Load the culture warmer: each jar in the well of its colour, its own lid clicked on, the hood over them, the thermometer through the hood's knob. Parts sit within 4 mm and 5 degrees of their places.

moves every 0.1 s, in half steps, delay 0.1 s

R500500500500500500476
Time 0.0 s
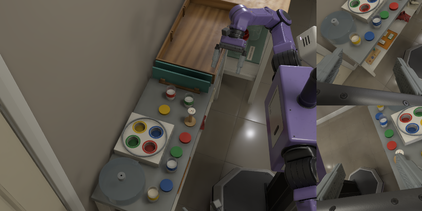C555 R569770482474568431413515547094e642776562 L534786344469567567595529515094e626785297

R495504511500504500500 L499496510504502502500
R488512525500510500500 L494488525510504503500
R476522547502522500500 L489476551519508504500
R464532566504534500500 L483462576529510507500
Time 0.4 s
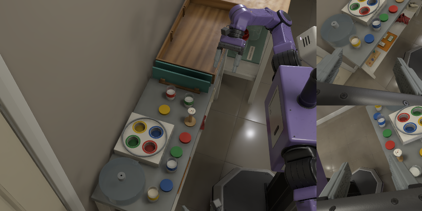C555 R568771484472568432415515550070e642777562 L533785346469564570594530514094e625785297

R458538581504542502500 L479450595539510508500
R456540585506546501500 L474442603545510510500
R458540585506550501500 L470438603549506509500
R460536580506552501500 L466436600551502509500
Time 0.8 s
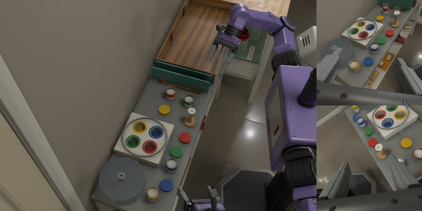C555 R562777497457569441428513568070e648784560 L530777362471547583594531515094e621783297

R460536578506552501500 L459440593553496507500
R461534576506552501500 L452444585553490503500
R463532574506552501500 L445452576548482499500
R465532574506552501500 L436462567546476495476
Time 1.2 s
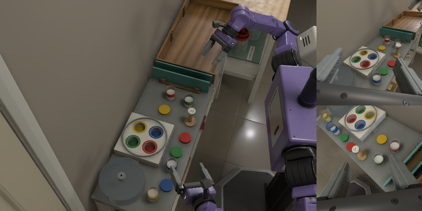C555 R555783510442570458451511587070e653789557 L523767377469521593593528525094e616779296

R467532574506552501500 L429478555541470492500
R467532572506550501500 L424496546535464486500
R469530571506550501500 L423516534528460481500
R469530571506550501500 L422536524520458478500
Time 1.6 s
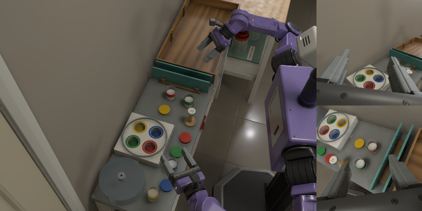C555 R549788521432570479478507597070e656790556 L512764386454502589588515545070e610773296

R471530573506550501500 L427554513514456477500
R471530571506550501500 L434566507506458475500
R471530571504548502500 L444580502499458472500
R471530573504550502500 L452592499493460469500
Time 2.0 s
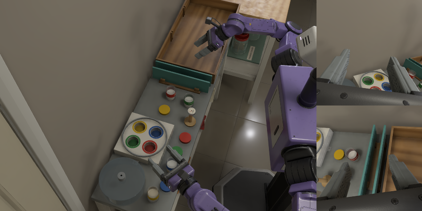C555 R544793533429570501506504600070e657789556 L500771389435503576576500565070e604766297

R472532577506550501500 L461602494489462467500e465502510
R470534581506550501500 L471608489485464467500
R468536586506550501500 L482612486483466466500
R467538588506550501500 L492612483479468466500
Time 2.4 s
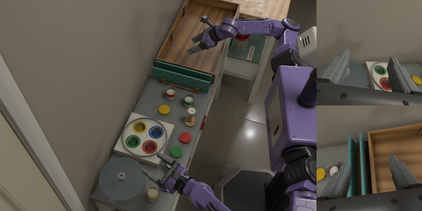C555 R540798546432569522533502594070e654786558 L494788387423521560560492580070e599765299

R468538586506546501500 L504614480476470464500
R473532573504536500500 L512612477474472464500
R479524554502526500500 L522610474474476464500
R489514531 L527604471472478465500
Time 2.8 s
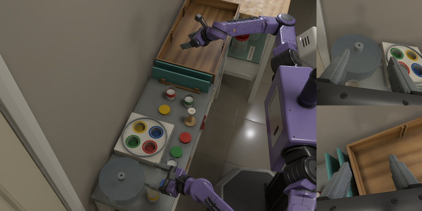C555 R534804559439568540555500584070e648781561 L494806384420543543544493589070e594763301

L531592473475482466500
L530574477479486472500e479494510
L524552483484490481500
hold
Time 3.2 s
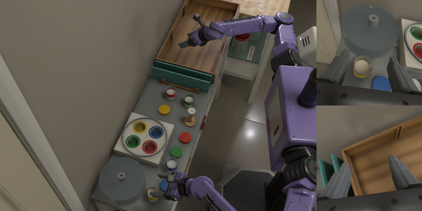C555 R533805562441568543558500581070e646779561 L499821380426561528534498594070e590761302

hold
hold
L500500500500500498500
hold
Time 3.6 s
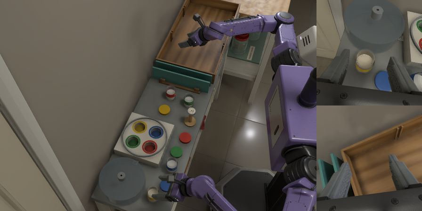C555 R533806562441568543558500581070e646779561 L500823379427564525533500595070e589761303

hold
hold
L496510500
L490522501
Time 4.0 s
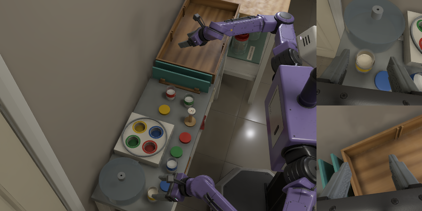C555 R533806562441568543558500581070e646779561 L500823379428564525533500595070e589761303

L480538502
L470548505
L465556508
L463556508
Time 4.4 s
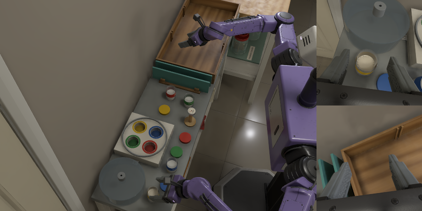C555 R533805562441568543558500581070e646779561 L496829380428564525533500595070e585762305

L467548509
L475536507
L484522506
hold
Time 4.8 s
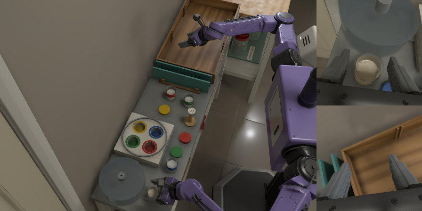C555 R533806562441568543558500581070e646779561 L491837381428565525533500595070e578763309

hold
hold
hold
L500498500500500500460
L500500500500500500460
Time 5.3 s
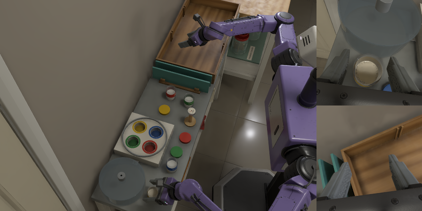C555 R533805562441568543558500581070e646779561 L491838381428564525533500595070e577764310

L500500500500500500460
L500500500500500500490
L500490500500500500490
L500472500500500500490
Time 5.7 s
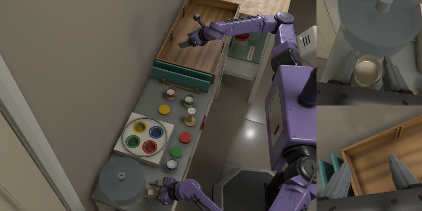C555 R533805562441568543558500581070e646779561 L491838381428564525533500595048e577764310

L500448498
L502426500
L500412502
L499410510
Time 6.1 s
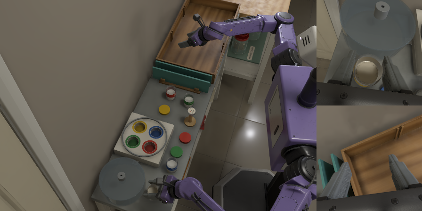C555 R533806562441568543558500581070e646779561 L491833381428564525533500595048e579761309

L493422533500504500500
L486440566500506500500
L480458600500508500500
L476474623500508500500
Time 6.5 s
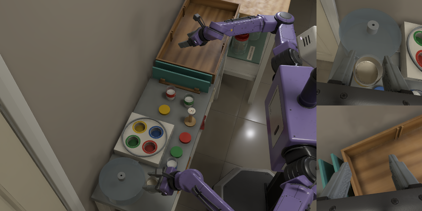C555 R534805562441568543558500581070e646779561 L490819384428564526533500594048e579755310

L475488637500510500500
L474494643500512502500
L476500643500514502500
L474502643500514502500
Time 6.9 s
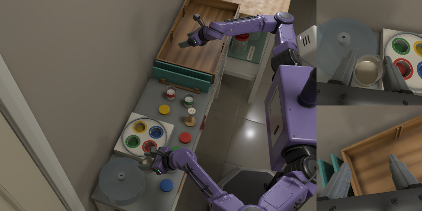C555 R533806562441568543558500581070e646779561 L485815406430565529539500592048e566750324

L476504645502514500500
L474504645502512500500
L474506645500512500500
L474508643500512502500
